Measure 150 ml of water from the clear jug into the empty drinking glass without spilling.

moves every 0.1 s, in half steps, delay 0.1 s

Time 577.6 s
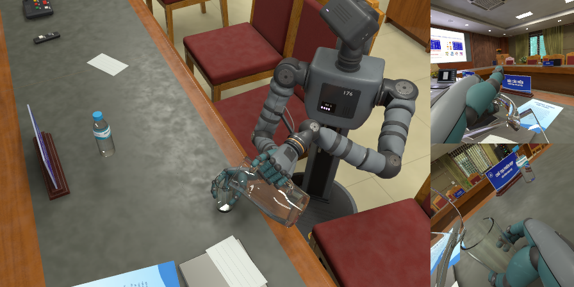C546 R502761447450534420415500553042t514513624i523569626m506571626r490542556l478542551e541778530 L523717429426560470512556582000t554400578i522461559m505458553r488457555l471454562e623729453

Ll500500499
hold
Ll500500499
hold
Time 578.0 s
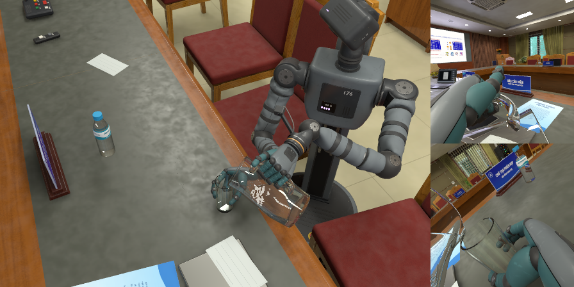C546 R503761447450534420415500553042t514513624i523569626m506571626r490542556l478542551e541778530 L523717429426560470512556582000t554400578i522461559m505458553r488457555l471454562e623729453

Ll500500499
hold
Ll500500499
hold
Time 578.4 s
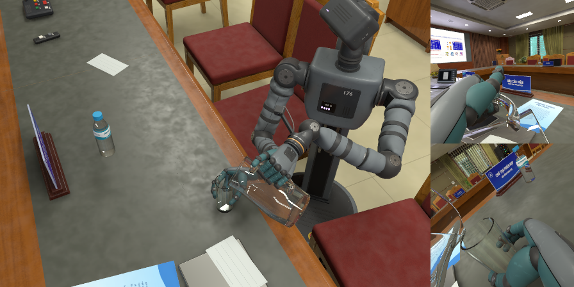C546 R502761447450534420415500553042t514513624i523569626m506571626r490542556l478542551e541778530 L523717429426560470512556582000t554400578i522461559m505458553r488457555l471454561e623729453

hold
Rt504538491i497476491m500476489 Ll500500499
hold
hold
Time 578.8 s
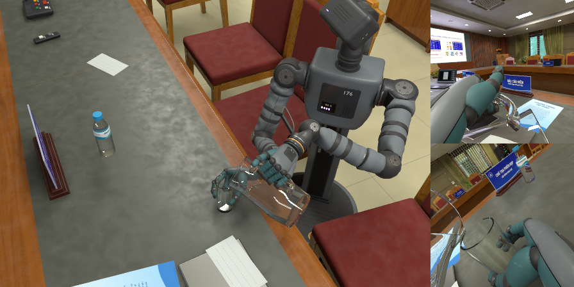C546 R503761447450534420415500553042t514512624i523569626m507570626r490542556l478542551e541778530 L523717429426560470512556582000t554400578i522461559m505459553r488457555l471455561e623729453

hold
hold
hold
hold
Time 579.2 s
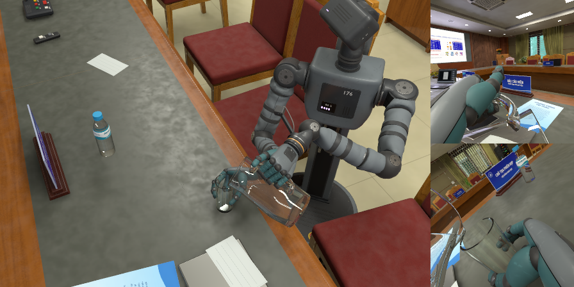C546 R503761447450534420415500553042t514512624i523569626m508570626r490542556l478542551e541778530 L523717429426560470512556582000t554400578i522461559m505459553r488457555l471455561e623729453

hold
hold
hold
hold
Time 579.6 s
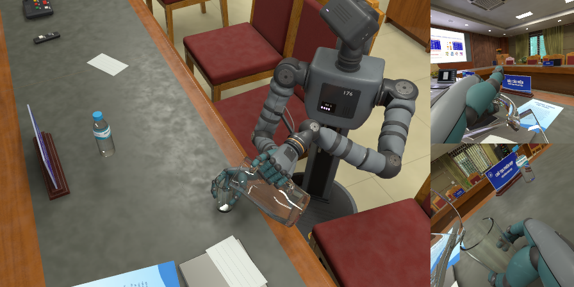C546 R502761447450534420415500553042t514512624i523569626m508570626r490542556l478542551e541778530 L523717429426560470512556582000t554400578i522461559m505459553r488457555l471455561e623729453

hold
hold
hold
hold
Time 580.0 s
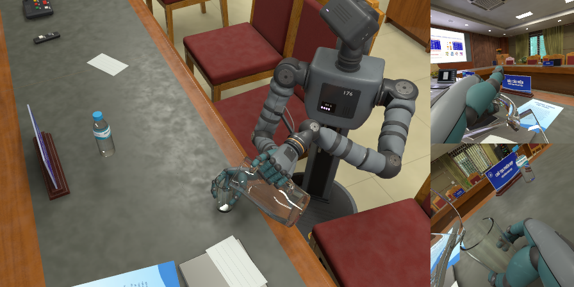C546 R502761447450534420415500553042t514512624i523569626m508570626r490542556l478542551e541778530 L523717429426560470512556582000t554400578i522461559m505459553r488457555l471455561e623729453

L501496502500500493500
L496496501500500490500
L494494502
L497492502500500490500
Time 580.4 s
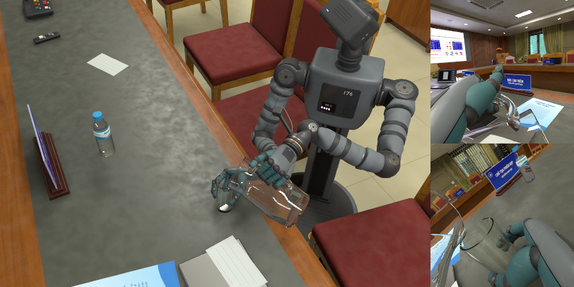C546 R502761447450534420415500553042t514512624i523569626m508570626r490542556l478542551e541778530 L522718428427561470513555582000t554400578i522461559m505459553r488457555l471455561e622728453

L499492503500500490500
L501490504498500489500
L501490504497500488500
Rt505539490 L501488504497500488500
